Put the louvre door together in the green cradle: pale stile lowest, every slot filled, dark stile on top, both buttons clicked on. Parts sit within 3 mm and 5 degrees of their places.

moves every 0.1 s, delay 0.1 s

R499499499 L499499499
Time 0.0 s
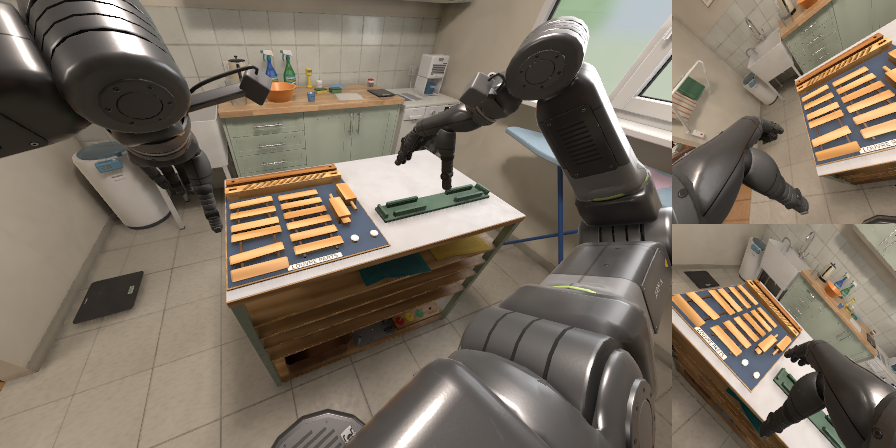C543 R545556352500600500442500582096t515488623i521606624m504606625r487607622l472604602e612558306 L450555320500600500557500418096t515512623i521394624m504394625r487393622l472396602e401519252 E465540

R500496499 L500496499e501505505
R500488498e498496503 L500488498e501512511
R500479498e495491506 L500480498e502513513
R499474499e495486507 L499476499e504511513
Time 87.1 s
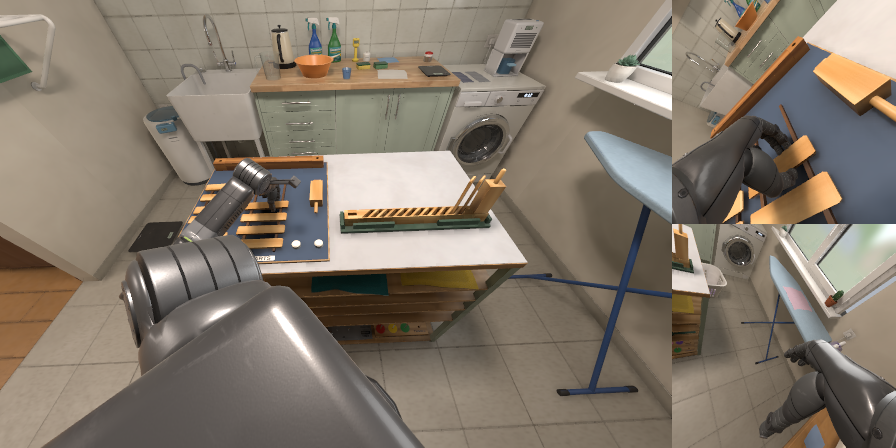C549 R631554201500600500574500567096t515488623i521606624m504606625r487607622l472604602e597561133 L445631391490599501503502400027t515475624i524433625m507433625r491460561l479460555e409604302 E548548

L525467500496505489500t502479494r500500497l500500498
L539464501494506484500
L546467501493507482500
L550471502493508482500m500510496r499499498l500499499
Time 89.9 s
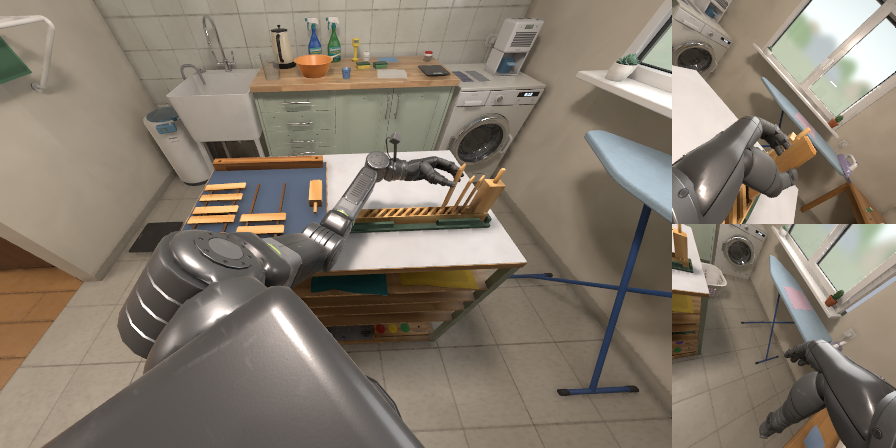C549 R631554201500600500574500567096t515488623i521606624m504606625r487607622l472604602e596561133 L581599376572510432431500427027t515475624i524433625m506434625r490457556l478459551e488609327 E548548

hold
hold
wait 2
L498499500
L497499500
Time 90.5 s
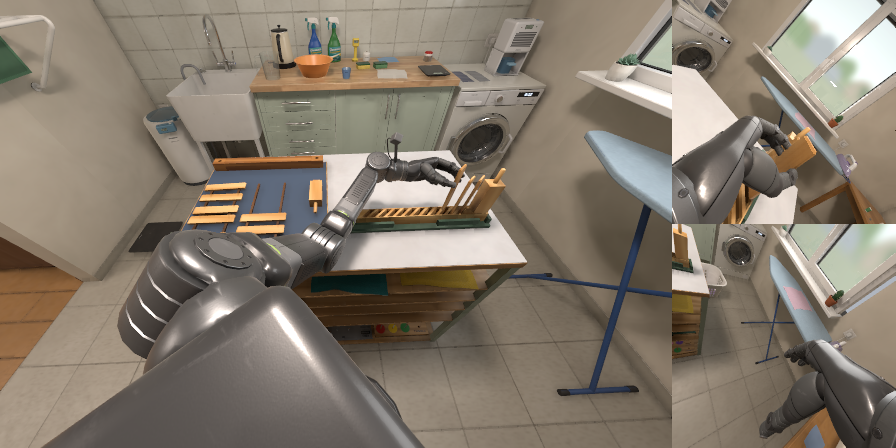C549 R631554201500600500574500567096t515488623i521606624m504606625r487607622l472604602e596561132 L581599376572510432431500427027t515475624i524433625m506434625r490457556l478459551e488609327 E548548

hold
hold
hold
L501500499501499500500
L503500498502499501500
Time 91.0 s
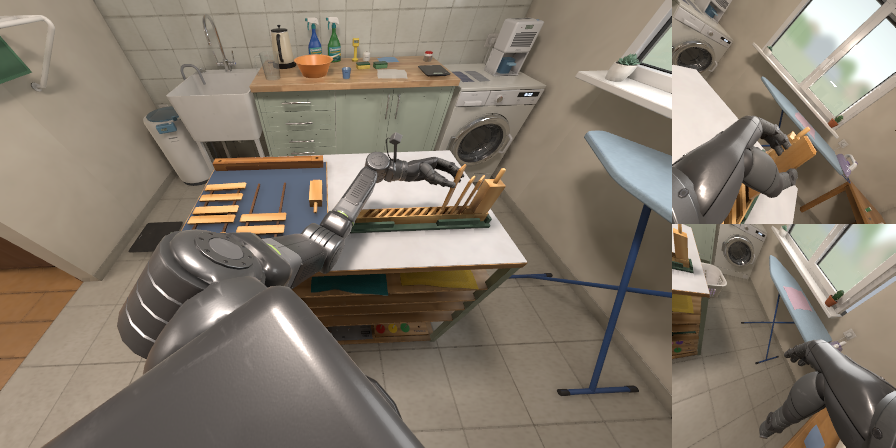C549 R631554201500600500574500567096t515488623i521606624m504606625r487607622l472604602e596561133 L581599376572510432432500427027t515475624i524433625m506434625r490457556l478459551e488610327 E548548

L504500497502498501500
L504500498502498501500
L502503498
L500505500
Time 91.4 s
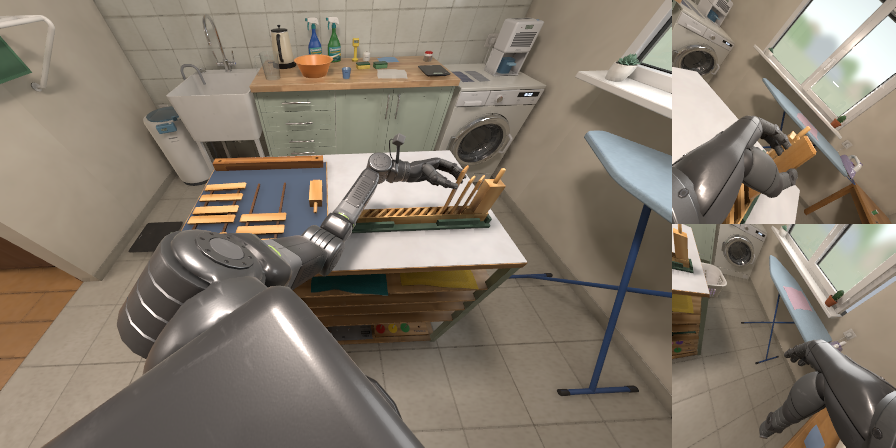C549 R631554201500600500574500567096t515488623i521606624m504606625r487607622l472604602e596561133 L583600375574513434433501426027t515475624i524433625m506434625r490457556l478459551e488610326 E548548

L499510501
L499514501
L499516500
L499515500
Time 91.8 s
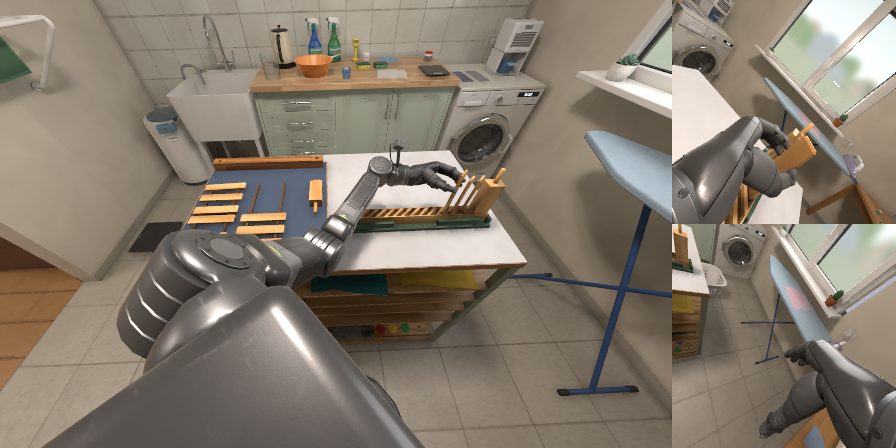C549 R631554201500600500574500567096t515488623i521606624m504606625r487607622l472604602e596561133 L583604375574514434433501426027t515475624i524433625m506434625r490457556l478459551e488611325 E548548

L499509501
hold
hold
L499500500
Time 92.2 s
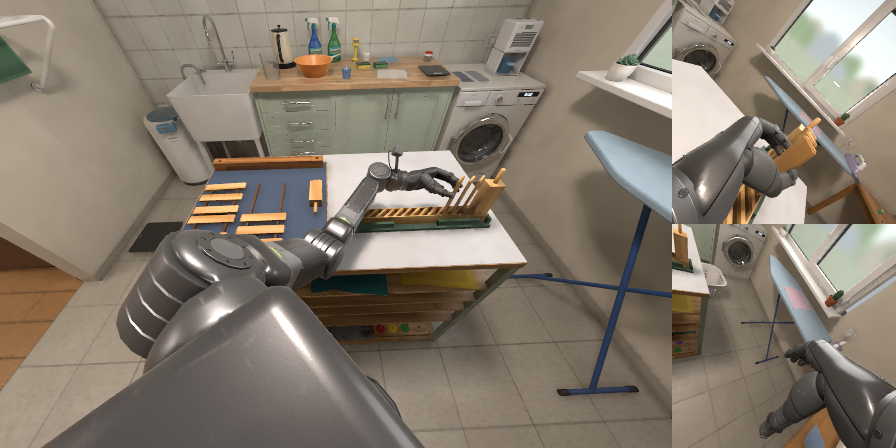C549 R631554201500600500574500567096t515488623i521606624m504606625r487607622l472604602e596561133 L583608375574513434433502426027t515475624i524433625m506434625r490457556l478459551e489611325 E548548

hold
Lt500489498i499505499m500505499
L499501500t500501500i500501500m500501500
Li500499500m500499500
Lt500501500i500498500m500498500
Lt500501500i500498500m500498500
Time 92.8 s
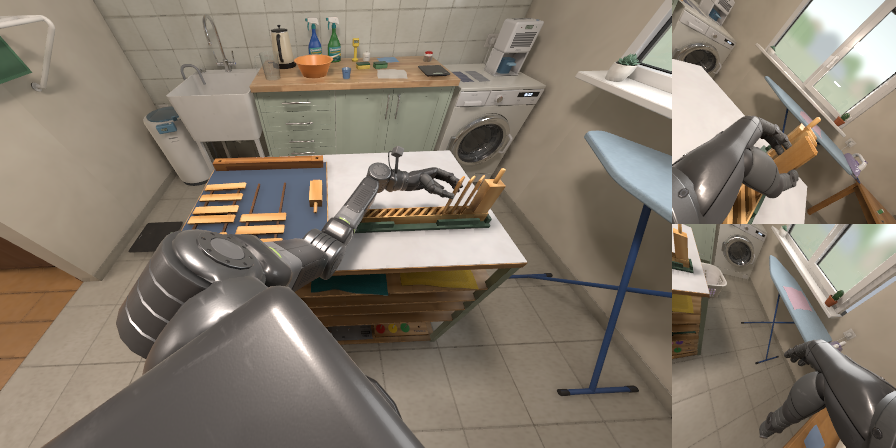C549 R631554201500600500574500567096t515488623i521606624m504606625r487607622l472604602e596561133 L583608375574514434433502426031t516477624i524432625m507432626r490457556l478459551e488611324 E548548

Lt500502500i500497500m500497500
L499499501t500503500i500497500m500497500
Lt500502500i500497500m500496500r500501502l500501502
L495498505i500498500r500502506l500501503
L487496511i500498500r500501505
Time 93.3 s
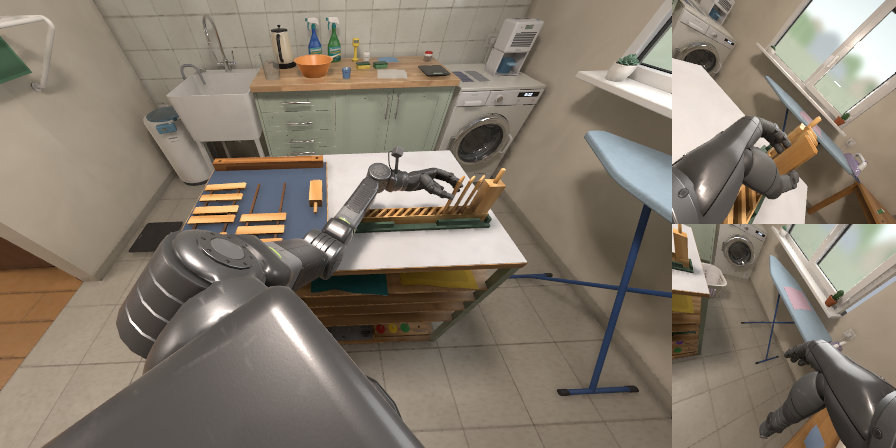C549 R631554201500600500574500567096t515488623i521606624m504606625r487607622l472604602e596561133 L583608375574514434433501426037t516480624i524428625m507427626r490458557l478459552e488611325 E548548

L478493522501499503500t499500500r500501503l501501505
L471489534503497508500r500500502
L465487541505495512500r500500502l500500503
L460488541505494515500r500500502l500500502
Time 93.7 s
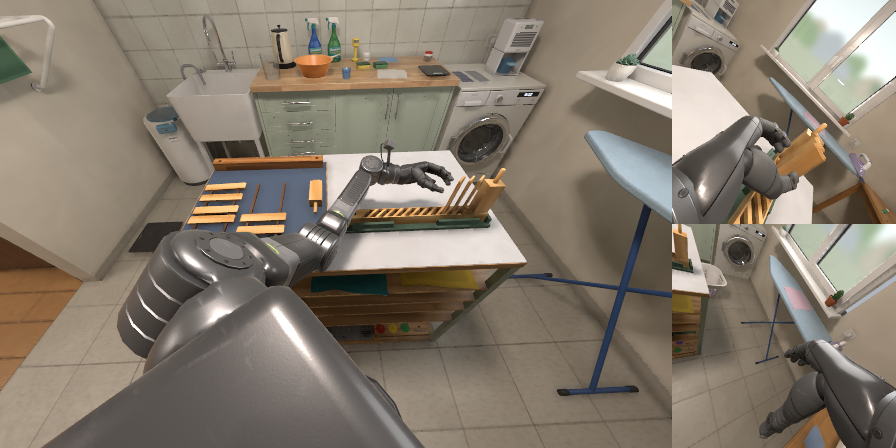C549 R631554201500600500574500567096t515488623i521606624m504606625r487607622l472604602e596561133 L574605385575520436435499424039t515480624i524426625m507426626r490459562l479461557e483606332 E548548

L455490537506493516500r500500502
L451492531506493516500r500500502
L447494525506493517500r500500502l500500501
L445497520506493517500
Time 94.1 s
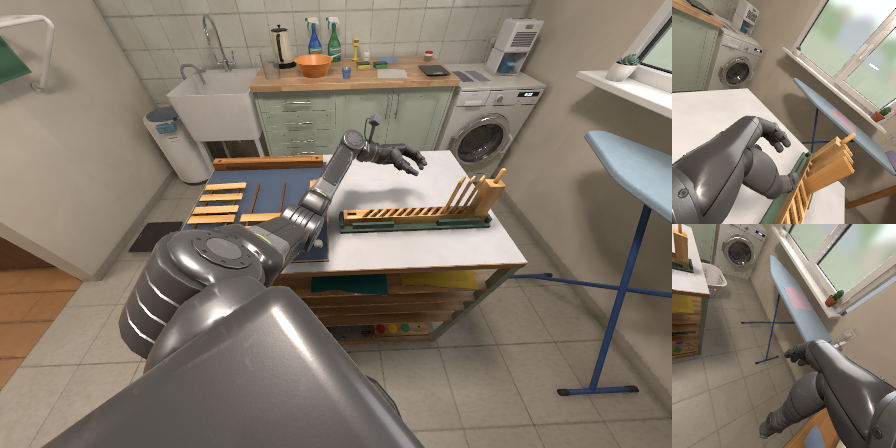C549 R631554201500600500574500567096t515488623i521606624m504606625r487607622l472604602e596561132 L557603399573541446444492418039t515480624i524426625m507426626r490459565l478461559e470601339 E548548

L443499516506493517500r500501501
L443501511506493517500
L442502508506493517500
L442503504506493517500
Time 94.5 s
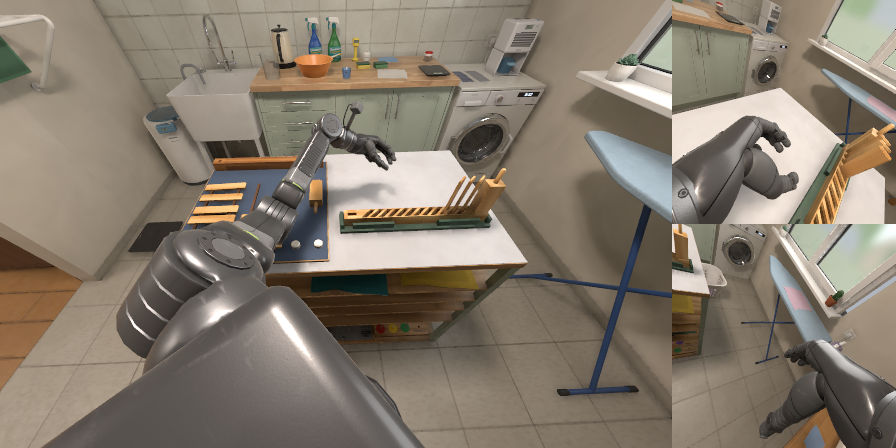C549 R631554201500600500574500567096t515488623i521606624m504606625r487607622l472604602e596561132 L534604405566562457455487412039t515480624i524426625m507426626r490460566l478460559e454598340 E548548

L443504501506493516500
L443505498506493517500
L444507495506494517500
L444508493506494517500
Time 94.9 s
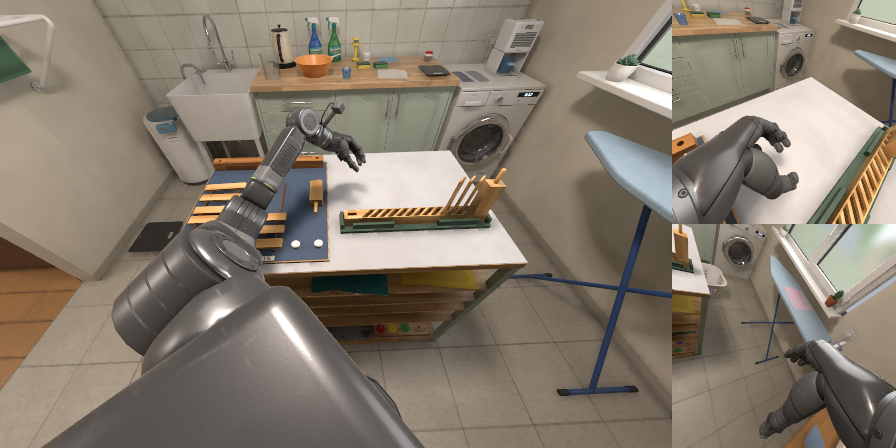C549 R631554201500600500574500567096t515488623i521606624m504606625r487607622l472604602e596561132 L511606406554579470467486406039t515480624i524426625m507426626r490460566l478460559e436596336 E548548

L445509491506493517500
L445509489506493517500e465498479
L446510487505493517500
L447512485505493517500
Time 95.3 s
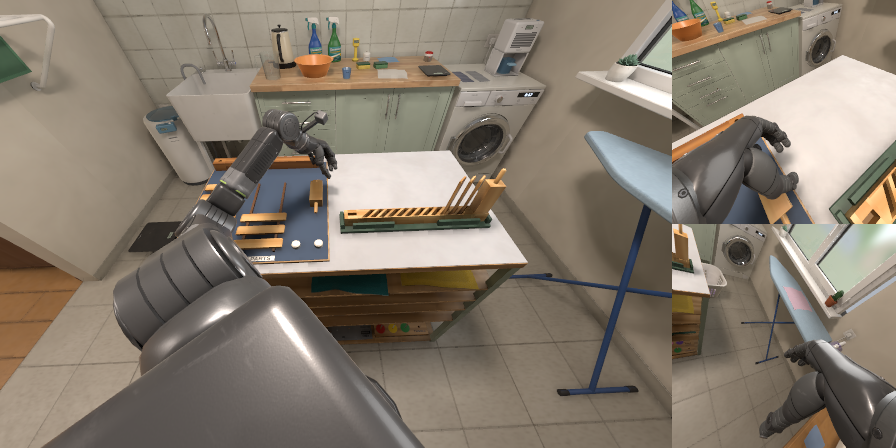C549 R631554201500600500574500567096t515488623i521606624m504606625r487607622l472604602e597561132 L488610403536591481480488403039t515480624i524426625m507426626r490460566l478460559e422595328 E548548

L448514482505493517500
L449515479506493517500
L451516476506493517500
L453517473505493517500
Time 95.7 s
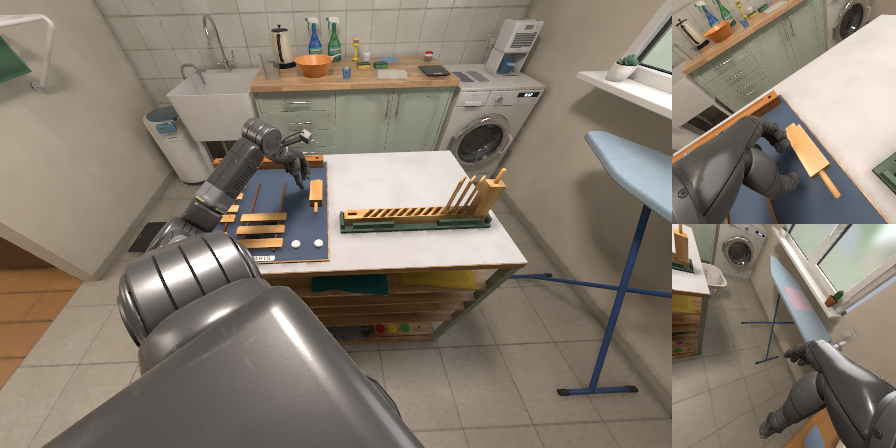C549 R631554201500600500574500567096t515488623i521606624m504606625r487607622l472604602e597561132 L466616396516598492492493401039t515480624i524426625m507426626r490460566l478460559e412598316 E548548

L456519469505493517500
L461520466505493516500
L470519466504495513500
L481515472502497508500
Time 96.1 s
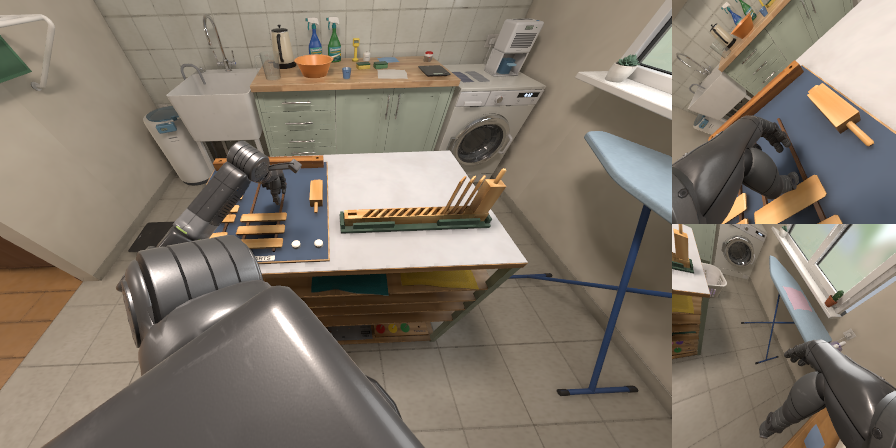C549 R631554201500600500574500567096t515488623i521606624m504606625r487607622l472604602e597561133 L448623384494600501502501400039t515480624i524426625m507426626r490460566l478460559e406603299 E548548

L490510481
hold
hold
hold
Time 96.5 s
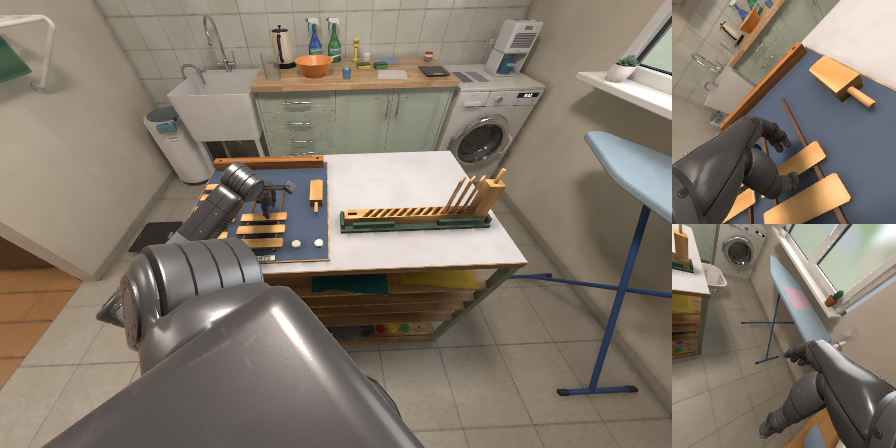C549 R631554201500600500574500567096t515488623i521606624m504606625r487607622l472604602e597561133 L444626377490599502504502400039t515480624i524426625m507426626r490460566l478460559e405604293 E548548

hold
hold
hold
L502500500
hold
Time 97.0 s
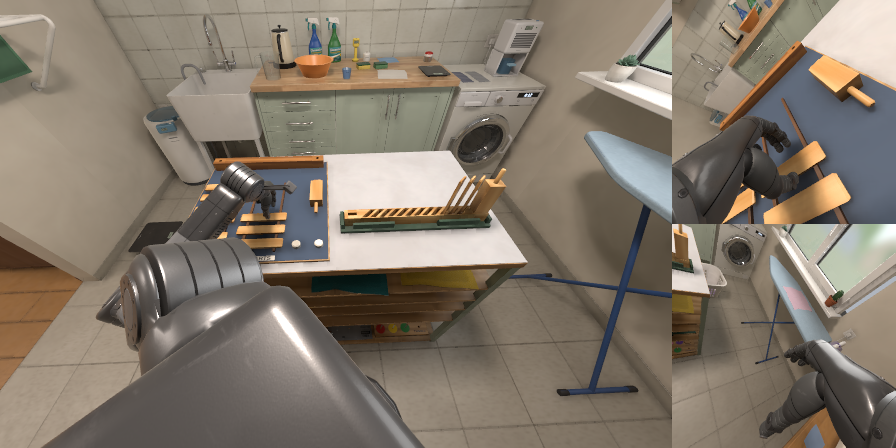C549 R631554201500600500574500567096t515488623i521606624m504606625r487607622l472604602e597561133 L444627377490599501503502400039t515480624i524426625m507426626r490460566l478460559e405604293 E548548

L502501501
hold
L501500501
hold
L501500501
L501507501
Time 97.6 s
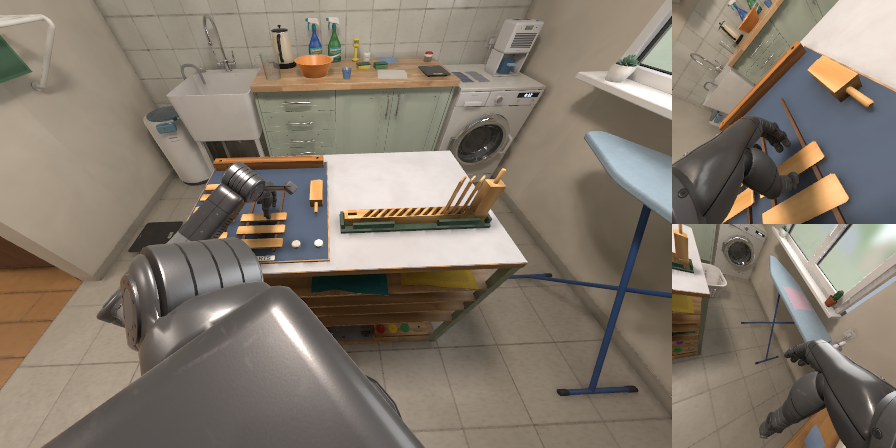C549 R631554201500600500574500567096t515488623i521606624m504606625r487607622l472604602e597561133 L445627377490599501503502400039t515480624i524426625m507426626r490460566l478460559e405604293 E548548

L501513501e499500495
L501517500
L500515500
L500510500
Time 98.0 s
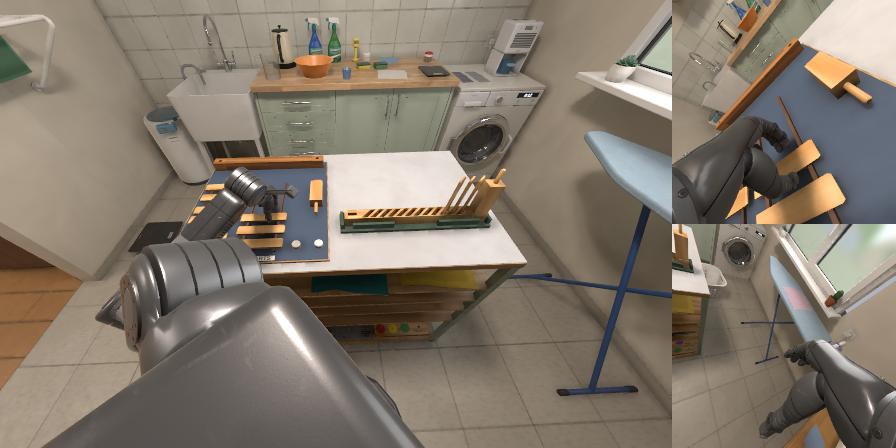C549 R631554201500600500574500567096t515488623i521606624m504606625r487607622l472604602e597561133 L445632377490599502503502400039t515480624i524426625m507426626r490460566l478460559e405605291 E548548

hold
hold
hold
Lt500496501i500505500m500506500
hold
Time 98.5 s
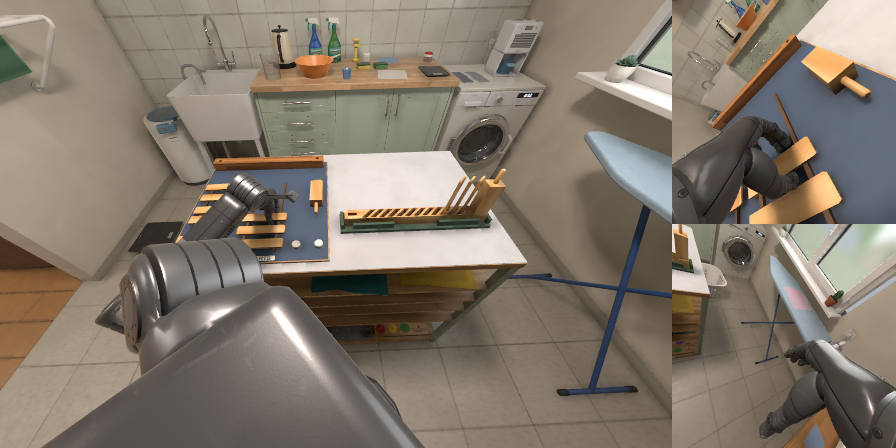C549 R631554201500600500574500567096t515488623i521606624m504606625r487607622l472604602e597561133 L445634377490599501503502400037t515479624i524427625m507428626r490460566l478460559e405605291 E548548

Lt500496500i500505500m500506500
Lt500494500i500505500m500506500
Lt500499500i500505500m500501500
Lt500498499i499501500m500502499
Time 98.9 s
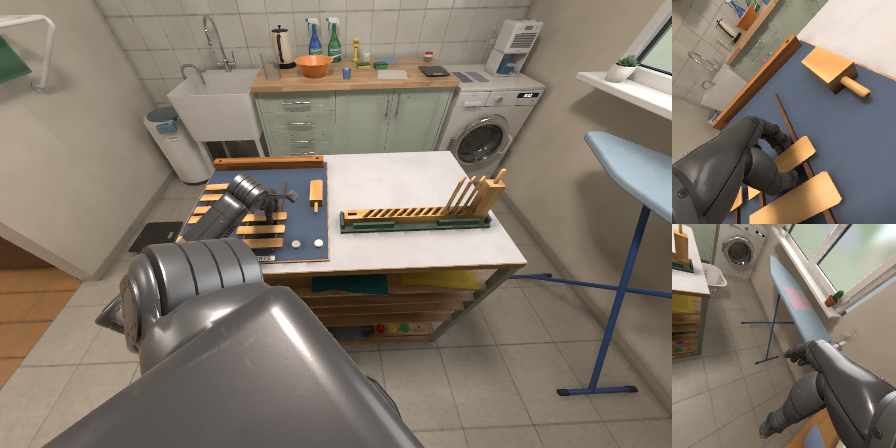C549 R631554201500600500574500567096t515488623i521606624m504606625r487607622l472604602e597561133 L445634377490599502503502400029t515477625i524433626m507433626r490460566l478460559e405605291 E548548

Lt501489497i499504498m499505497r500500499l501500499
Lt502479494i499507497m499509496r500500497l501500497
Lt502475493i499511497m499512496
Lr500500497
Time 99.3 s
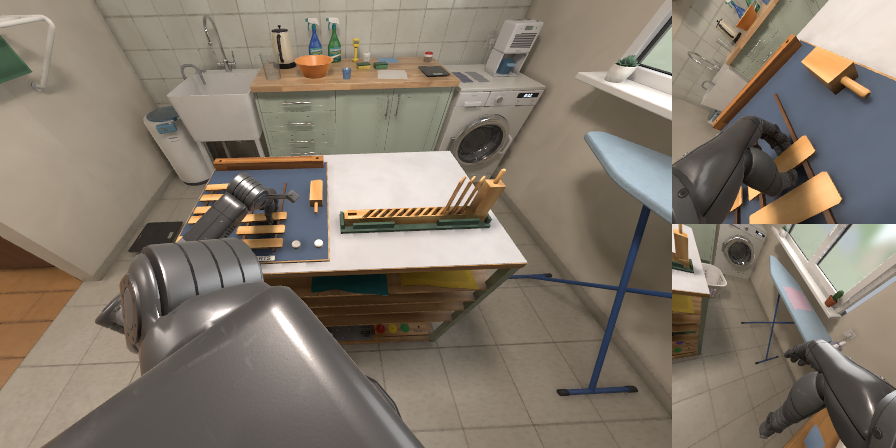C549 R631554201500600500574500567096t515488623i521606624m504606625r487607622l472604602e597561133 L445634377490599501503502400027t515475624i524433625m506433625r490460563l479460557e405605291 E548548

L502495501499500500500r500500497l500500498
L504486501499500499500l500500498
L513477502498502495500t502477493r500500497l500499498
L528474504496505489500r500500497l501499498
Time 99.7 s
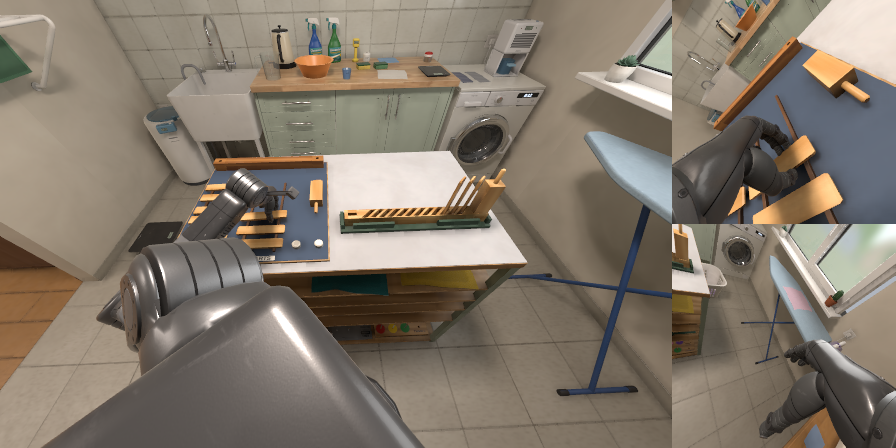C549 R631554201500600500574500567096t515488623i521606624m504606625r487607622l472604602e597561133 L447629377492600500503500400027t515475624i524433625m506433626r490460560l479460555e405604293 E548548

L541474506494507484500
L546476507493507483500r500499498l500499498
L548478508493507482500
L549479508493508482500
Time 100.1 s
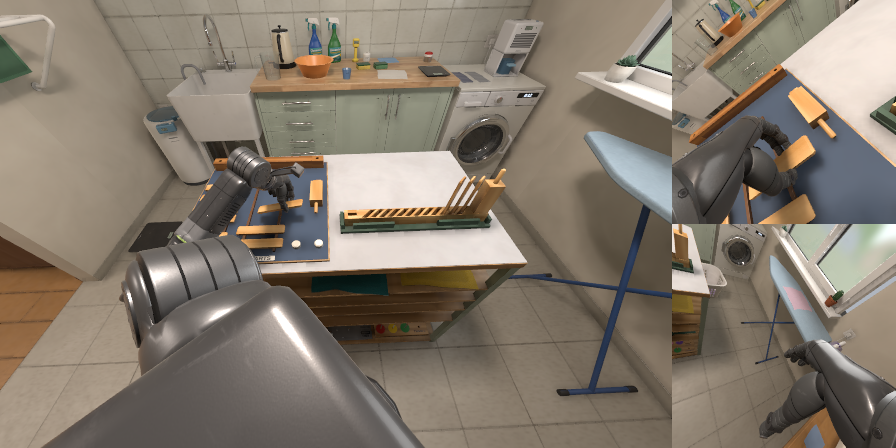C549 R631554201500600500574500567096t515488623i521606624m504606625r487607622l472604602e597561133 L465619379514599491492492401027t515475624i524433625m506433626r491459558l479459552e410604305 E548548

L550481508493508482500m500512495r499499499l500499498
L550481508493507482500
L550482508494507482500e518498525
L550484507494507482500r500499499
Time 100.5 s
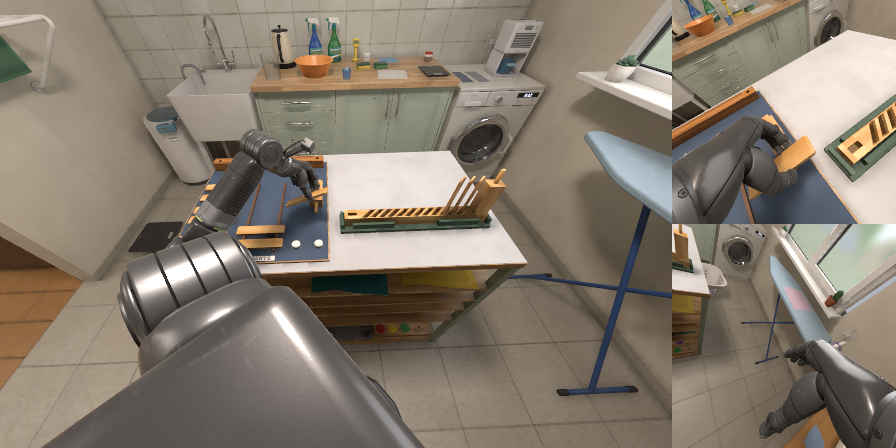C549 R631554201500600500574500567096t515488623i521606624m504606625r487607622l472604602e597561133 L485612382536591479479486403026t515475624i524433625m507434626r490459557l478458551e418604316 E548548

L551485507493508481500
L552486507493508481500
L552486507493507481500
L553487506494507482500
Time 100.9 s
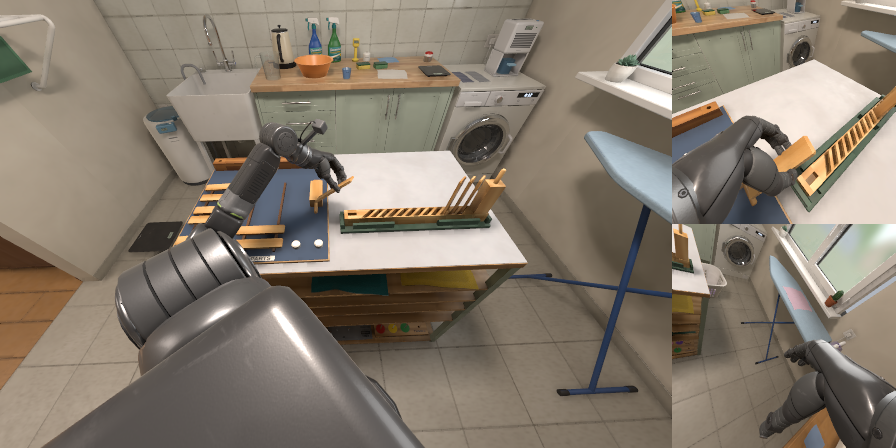C549 R631554201500600500574500567096t515488623i521606624m504606625r487607622l472604602e597561133 L506605383554577466465484408026t515475624i524433625m507434626r490458556l478458550e428604325 E548548

L553488505494507482500
L553490504494507482500
L553491503493507481500
L554492503493507481500
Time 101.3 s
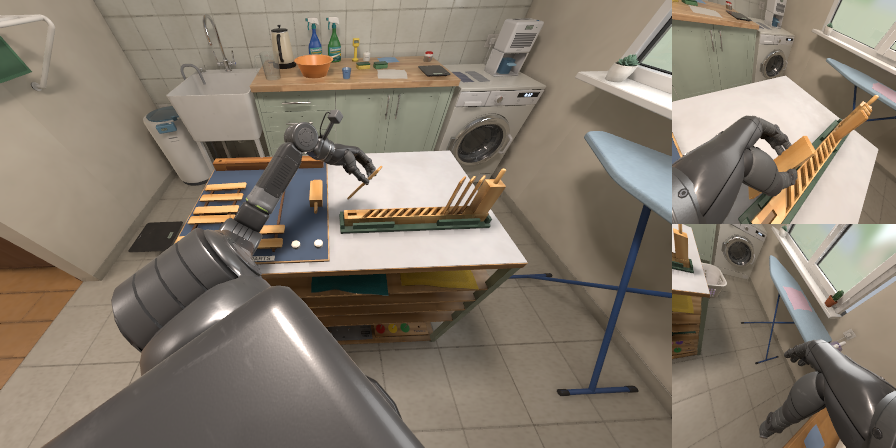C549 R631554201500600500574500567096t515488623i521606624m504606625r487607622l472604602e596561133 L527600384567558454452486413026t515475624i524433625m507434625r490458556l478458550e443607330 E548548

L554493502493507482500
L554494500494507482500
L554495498494507482500
L554498495493507482500
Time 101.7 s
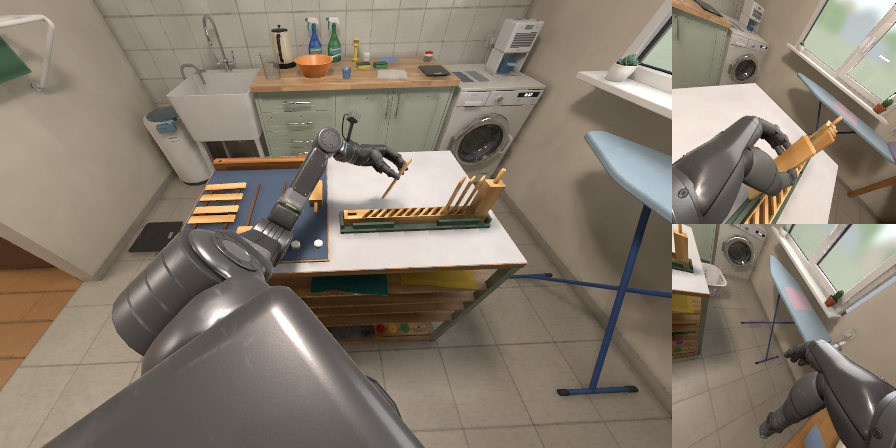C549 R631554201500600500574500567096t515488623i521606624m504606625r487607622l472604602e596561132 L549597384573535442440492420026t515475624i524433625m507434625r490458556l478458550e461610331 E548548

L554501491493507483500
L552505487494506483500
L545508485495505486500
L533509485497503492500
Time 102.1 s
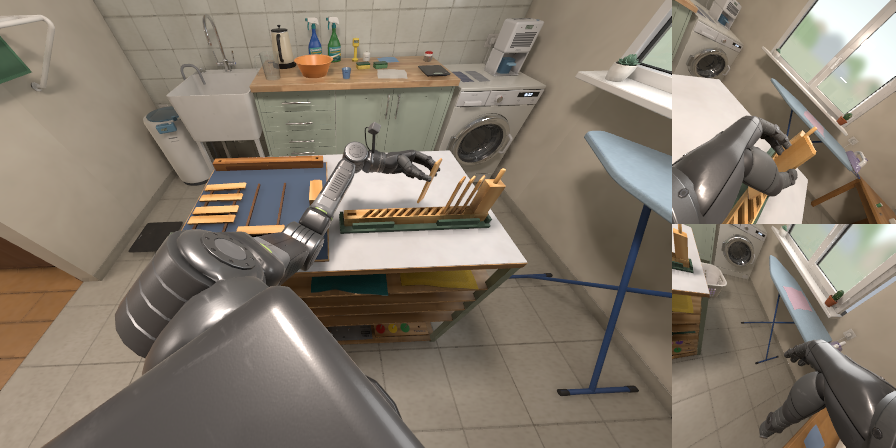C549 R631554201500600500574500567096t515488623i521606624m504606625r487607622l472604602e596561132 L569598379573513433432499426026t515475624i524433625m507434625r490458556l478458550e479611328 E548548

L519506489499501497500
L507503495
hold
hold
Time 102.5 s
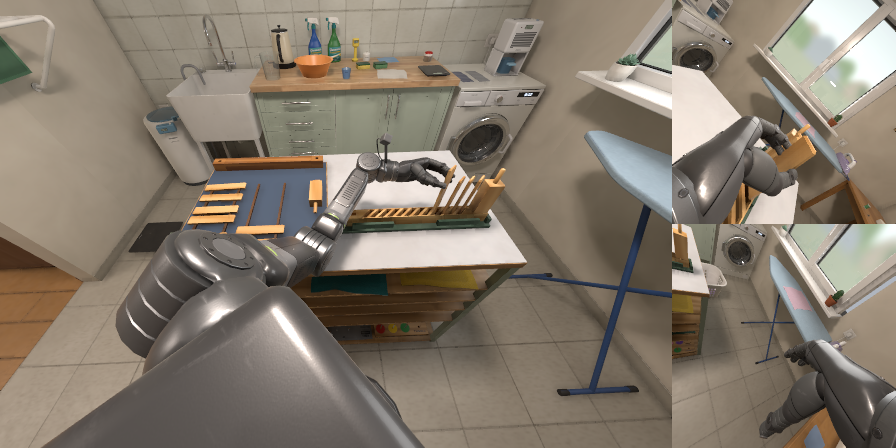C549 R631554201500600500574500567096t515488623i521606624m504606625r487607622l472604602e596561133 L575599376572511432431500427026t515475624i524433625m507434625r490458556l478458550e483612327 E548548

hold
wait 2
L498499500
L497499500
hold
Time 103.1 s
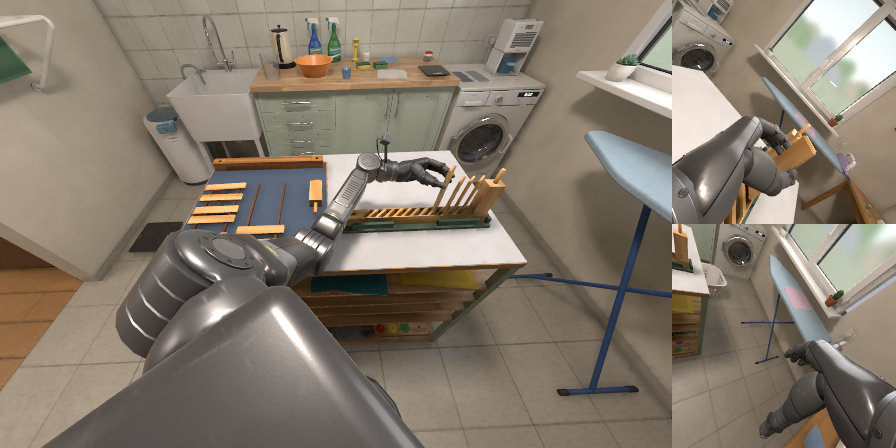C549 R631554201500600500574500567096t515488623i521606624m504606625r487607622l472604602e596561133 L574599376573511432432500427026t515475624i524433625m507434625r490458556l478458550e482612326 E548548

hold
L499499501
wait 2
L502500499501499500500
L504500498502498500500
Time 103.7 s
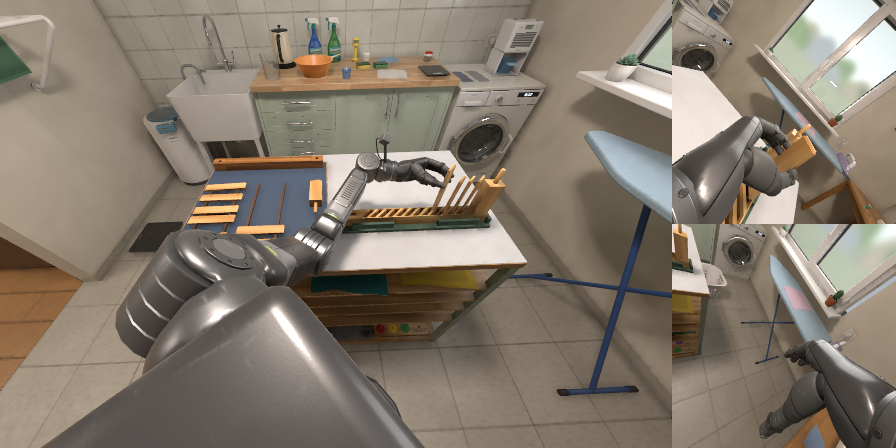C549 R631554201500600500574500567096t515488623i521606624m504606625r487607622l472604602e596561133 L575599376573511432432501427026t515475624i524433625m507434625r490458556l478458550e482612326 E548548

L505500496502498501500
L505500497502498501500
L503502498
L501506499
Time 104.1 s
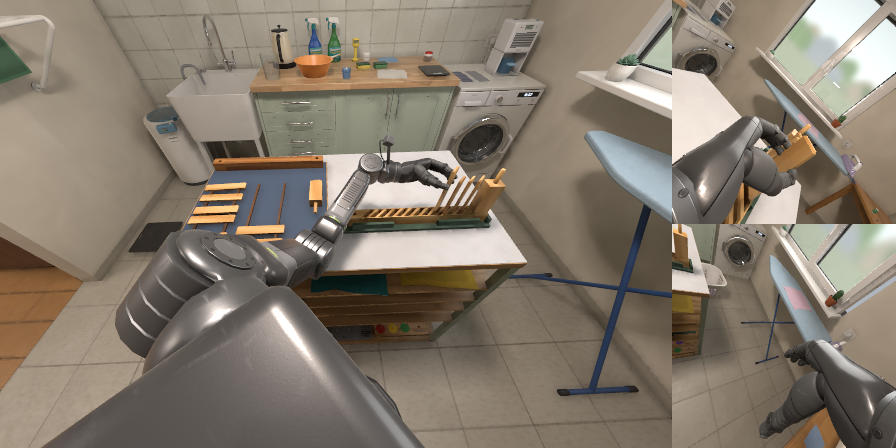C549 R631554201500600500574500567096t515488623i521606624m504606625r487607622l472604602e596561133 L577600375574513435434502425026t515475624i524433625m507434625r490458556l478458550e483613325 E548548

L499510500
L499514501
L499516501
L499515500
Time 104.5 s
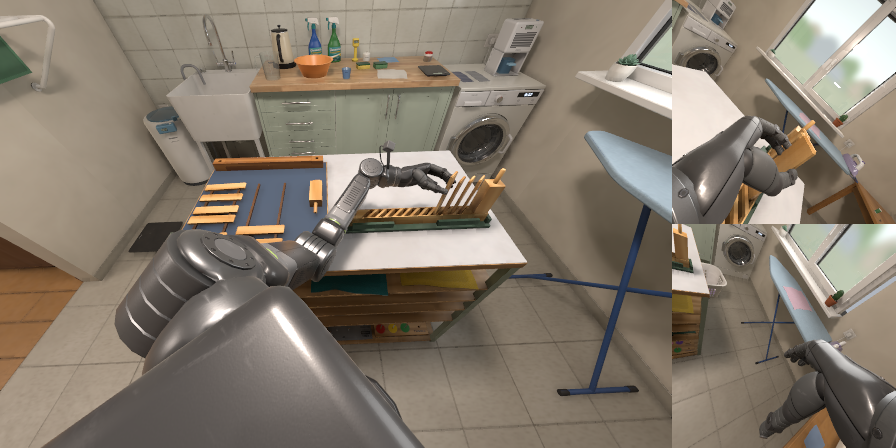C549 R631554201500600500574500567096t515488623i521606624m504606625r487607622l472604602e596561133 L577605375574514435434502425026t515475624i524433625m507434625r490458556l478458550e483614324 E548548

L499509500
L499504501
L499500501
hold
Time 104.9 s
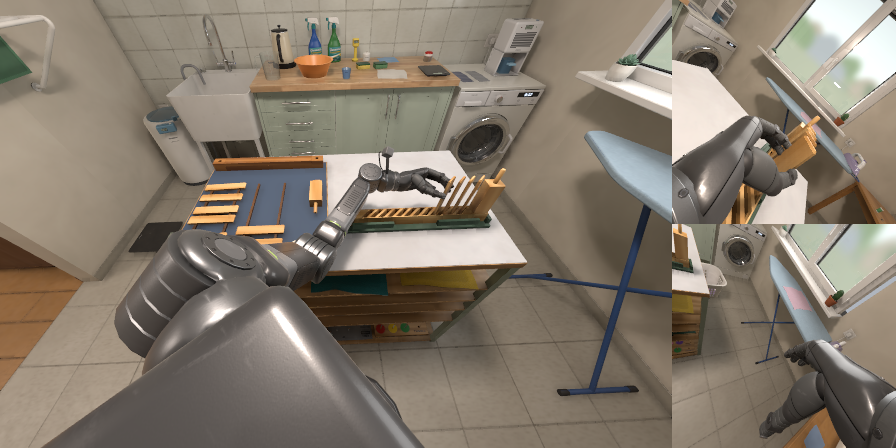C549 R631554201500600500574500567096t515488623i521606624m504606625r487607622l472604602e596561133 L577608375574513435434502425027t515475624i524433625m507434625r490458556l478458550e483614323 E548548

hold
Lt501488497i499505498m499506498
L499501501t500501500i500501500m500501500
Li500499500m500499500
Lt500501500i500498500m500498500
Lt500501500i500498500m500498500
Lt500502500i500497500m500497500
Lt500504500i500495500m500495500r500500503l500502503
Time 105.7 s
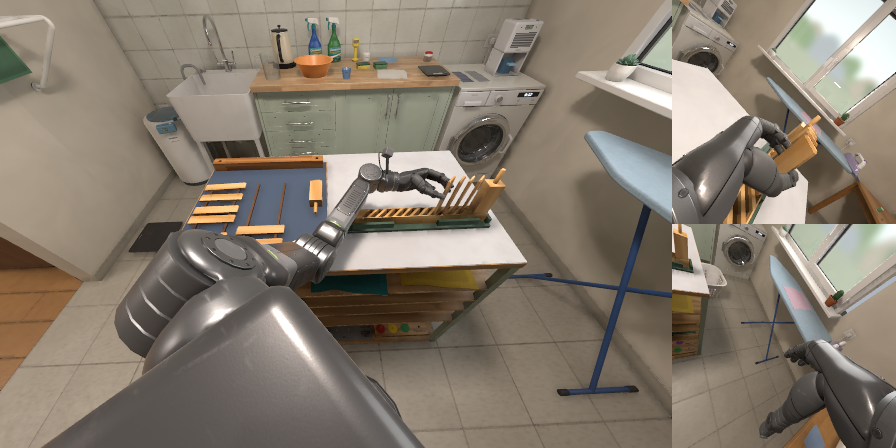C549 R631554201500600500574500567096t515488623i521606624m504606625r487607622l472604602e596561133 L577608375574514435434502425032t515478624i524431625m507431626r490458556l478458550e483614323 E548548

L498499501t500503500r500501504
L492497507t500501500r500502508l501502506
L483495515500500501500l500501503
L475491528502498505500
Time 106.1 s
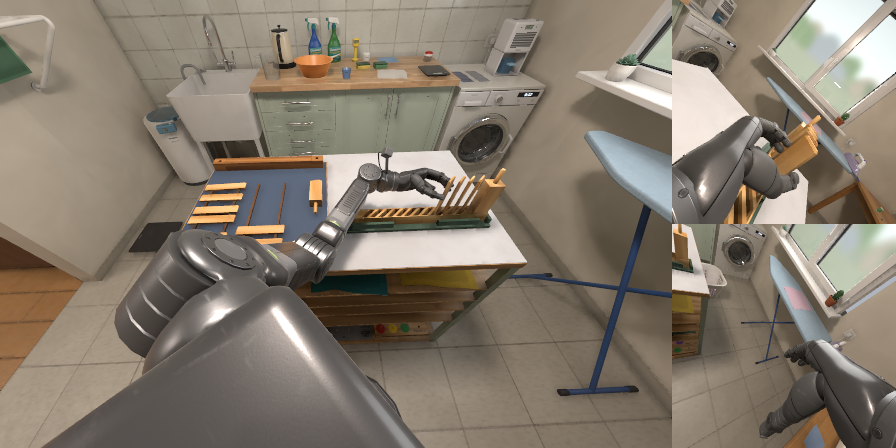C549 R631555201500600500574500567096t515488623i521606624m504606625r487607622l472604602e596561133 L575608376574514435434502425039t515481624i524426625m507426626r490460562l479460555e482613325 E548548

L469488537504496509500r500500502l500500502
L464487540505494513500r500500502
L458489538505493516500i499500500
L453491531506493517500l500500502
